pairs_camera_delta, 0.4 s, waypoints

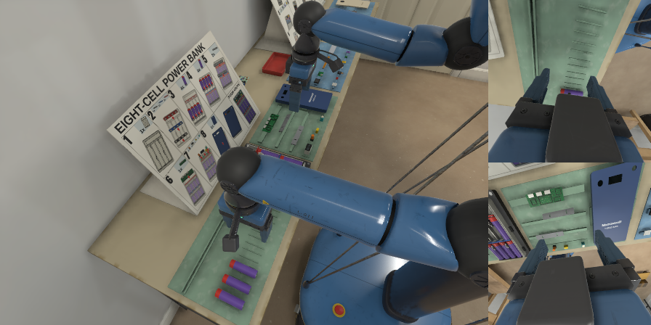R 166 -198 798, 7 61 79, 42 -74 53, 94. L 9 146 601, 7 60 80, 90 30 -31, 75. Base. Camera 626, -7 -61 -79

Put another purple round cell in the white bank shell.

R: position x=+0 y=+0 z=+0 | L: position x=-13 y=+65 z=-34 rotation rx=-0.4 ry=-0.2 rz=+0.1 | base forward=+0 left=+0 turn_left=+0.0
